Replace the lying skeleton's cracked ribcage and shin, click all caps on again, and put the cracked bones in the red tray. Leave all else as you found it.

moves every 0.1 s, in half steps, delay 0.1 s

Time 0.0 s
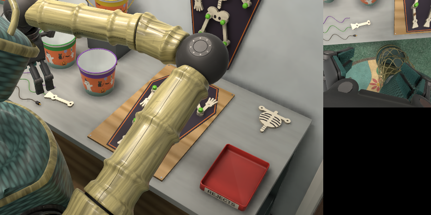C544 R422701483500600500556500417112e531640433

hold
B500500506
B500500521
B500500539
R496500502 B500500550
B500500552
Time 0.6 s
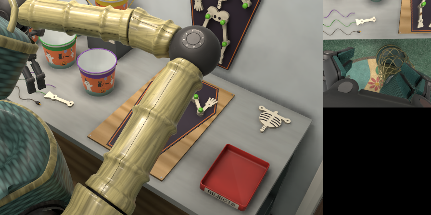C544 R413701483499600500563500422112e527640440

B500500545
B500500529
hold
R503500500
hold
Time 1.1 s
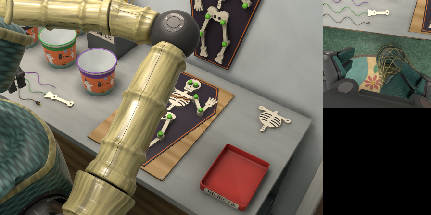C544 R400701482500600500571500430112e517640454

hold
R500500500
hold
hold
hold
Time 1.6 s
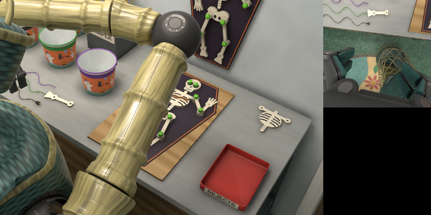C544 R401701482500600500571500430112e518640454

R513504507500496500460
R531506513500492500460
R556512523500486500460
R573518531500480500460
R584520539500478500461
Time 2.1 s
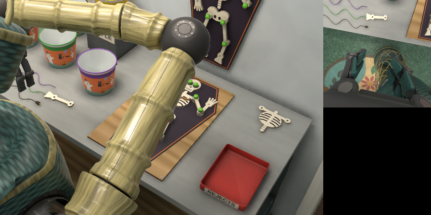C544 R410703486500600500577500436063e523643452

R587518539500478500500
R587520539501476499500
R587520539501476499500
R587520539500476497500
R589520540499476499500
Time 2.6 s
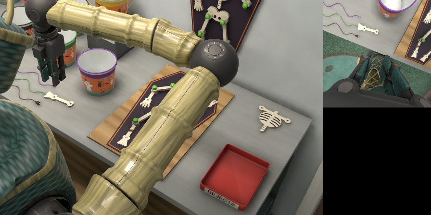C544 R431708496499600500588501452028e541653446

R587520539500478500500
R579518536501480499500e543534475
R560512527501484499500
R537508519501490499500
R517504508
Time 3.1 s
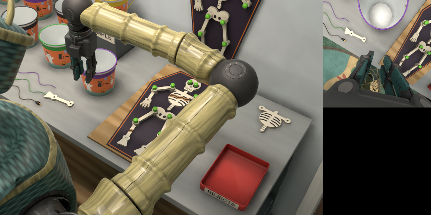C544 R454713506499600500596500471028e553662439

hold
hold
hold
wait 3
R513506507500502500500
R530518518499506501500
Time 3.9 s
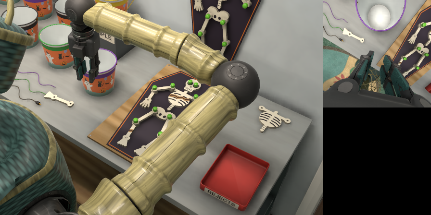C544 R455714507500600500596500472028e554662438

R556534531499514501500
R573546542500520500500
R583552546500524500500
R586554549500524500500
R589558549500524500500e522538485
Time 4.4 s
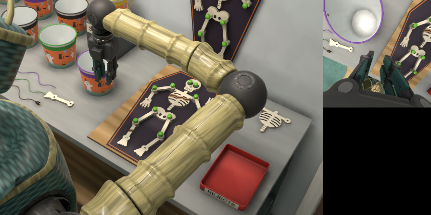C544 R470723515499600499591500459028e559668435

R589556549501524499500e521540487
R586554549501524499500
R586550549501522499500
R586542549501522499500
R582534545501522499500
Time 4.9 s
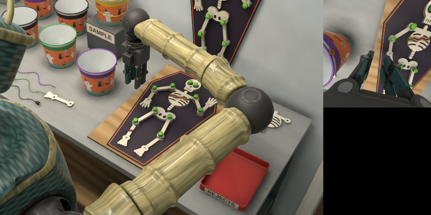C544 R494738529499600499580500440028e564677431

R562522534501518499500
R539512523501512499500
R516504512
hold
hold
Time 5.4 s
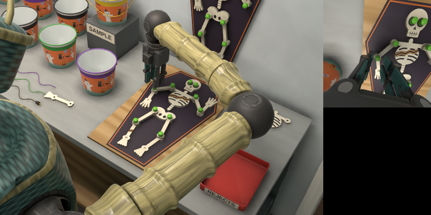C544 R509744537500600499571500430028e565680431

hold
hold
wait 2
R501510499
R501522499
R501530499500502500500
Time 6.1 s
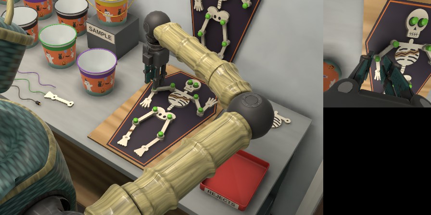C544 R509745537500600499571500430028e565680431

R501528499
R499520499
R500512500e501512499
Re501510499
hold
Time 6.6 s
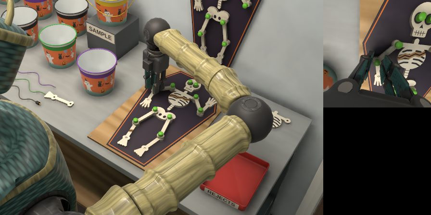C544 R509751537500600499570500429028e565684431

hold
R499500499500500500472
hold
hold
hold
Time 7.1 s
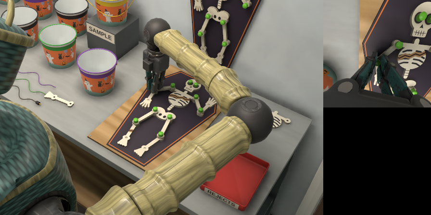C544 R509751537500600500570500429011e566685431

hold
hold
R499500501494500506500
R500500503489500512500
R500502503488500513500
R501502501489500512500
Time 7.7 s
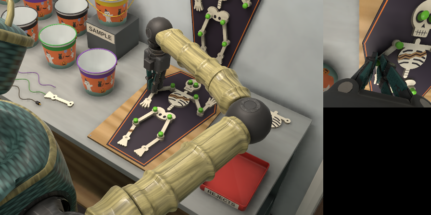C544 R509751537496600495570500429011e565686432

R501502501493500507500
hold
hold
R499490501504500496500
R500480506510500490500
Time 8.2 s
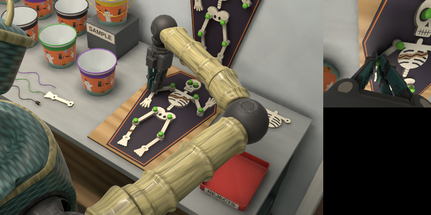C544 R510751537491599490571500429011e564688433

R503482525514500488500
R507492551512500490500
R512512578507500493500
R515524594
R513530587
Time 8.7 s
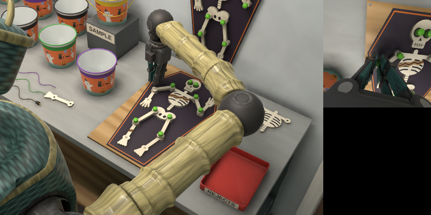C544 R511749547499600498571500429011e559684438

R511528566
R507522537
R503512514503500497517
R500506503
hold
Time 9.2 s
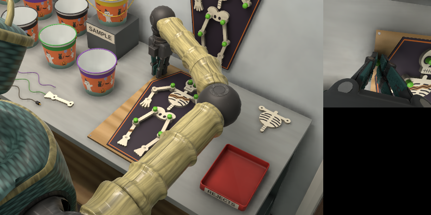C544 R514755562500600499571500429011e549689447

hold
hold
hold
R501480499
R504460493500502500500
R515454473500508500500
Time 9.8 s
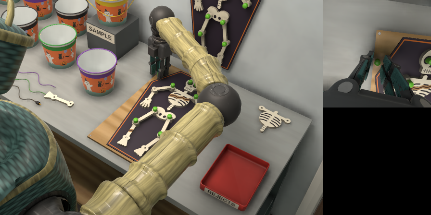C544 R513755562500600499571499429028e549688447

R529462450500516500500
R544480425500522503500e571488432
R549494414499526501500e573498426
R542500427499522501500
R527500451499514501500
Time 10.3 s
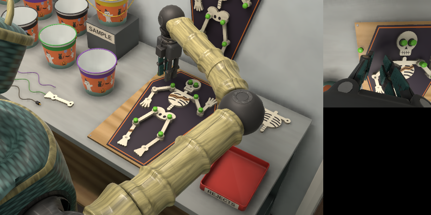C544 R521746549500600500561500421028e563683434

R514500477
R504500493499502499500
hold
hold
hold
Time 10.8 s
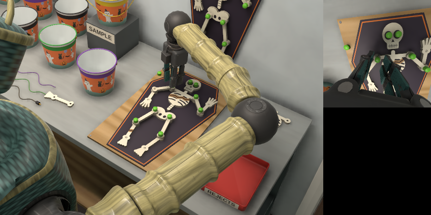C544 R526746541500600500554500416028e568682428

hold
hold
R500514500500502500500
R500526500
R500526500
R500516500
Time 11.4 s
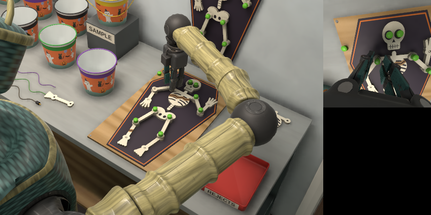C544 R526750541500600499553500415028e568684428

R500508500
hold
R500500500
R499498499500500500472
hold
R500500500
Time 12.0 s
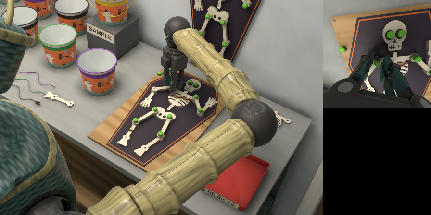C544 R526751541500600499553500415028e568685429

hold
hold
hold
hold
hold
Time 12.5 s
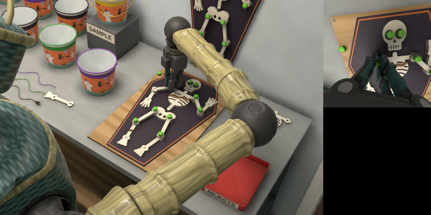C544 R526751541500600499553500415011e568685428

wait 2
R500500500504500496500
R499500499508500488500
R497502500510500484500
R497502500508500486500
R497504500505500491500
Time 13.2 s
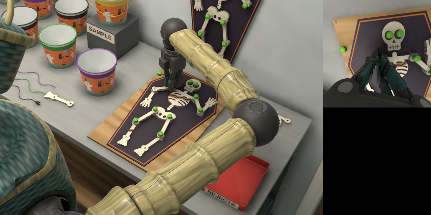C544 R526751540507600504553500415010e568683428

hold
hold
R500490500496500504500
R497476497490500510500
R480476483489500514500
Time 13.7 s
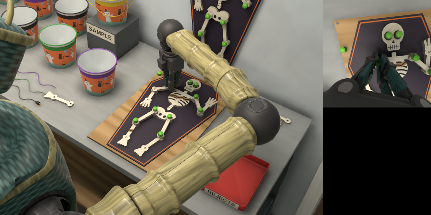C544 R526751540510599506553500415010e568681427

R460486464492500514500
R439494448495500509500e514506483
R426498435e514504483
R419500431
R418500430499500501500
